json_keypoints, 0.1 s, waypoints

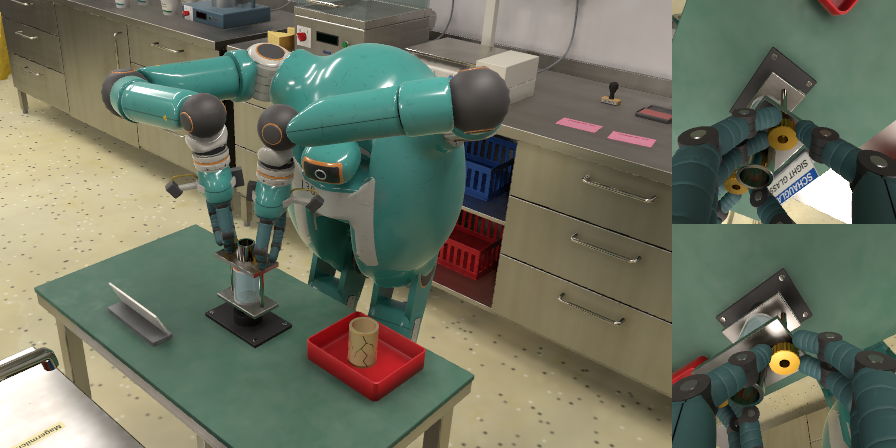R 412 -37 155, -10 8 -99, -65 -76 1, 17, tips 0 -18 145, 12 15 145, -12 18 146. L 418 52 156, 5 -11 -99, 91 41 0, 14, tips 0 17 144, 12 -10 144, -12 -18 146. Base. Camera 1246 704 763, -76 -47 -46, -54 84 3
{"right": {"points": [424.1, -46.0, 274.2, 424.5, -22.8, 155.0, 400.3, -50.7, 155.2], "thumb": [0.0, -17.7, 144.5], "index": [11.5, 14.8, 145.3], "middle": [-11.5, 17.8, 145.7]}, "left": {"points": [412.4, 65.4, 274.7, 433.3, 59.1, 155.5, 402.3, 45.2, 155.6], "thumb": [0.0, 17.2, 144.4], "index": [11.5, -9.8, 144.2], "middle": [-11.5, -18.0, 146.0]}, "base": [0.0, 0.0, 0.000]}

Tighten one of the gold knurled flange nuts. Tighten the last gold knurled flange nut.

{"right": {"points": [410.0, -53.7, 274.4, 417.3, -37.6, 155.3, 397.2, -41.1, 155.3], "thumb": [0.0, -2.2, 137.6], "index": [11.5, 6.5, 142.0], "middle": [-11.5, 6.1, 141.4]}, "left": {"points": [426.1, 65.6, 274.6, 431.4, 49.2, 155.4, 412.1, 54.5, 155.6], "thumb": [0.0, 8.5, 141.0], "index": [11.5, -5.5, 143.0], "middle": [-11.5, -9.6, 143.5]}, "base": [0.0, 0.2, 0.000]}
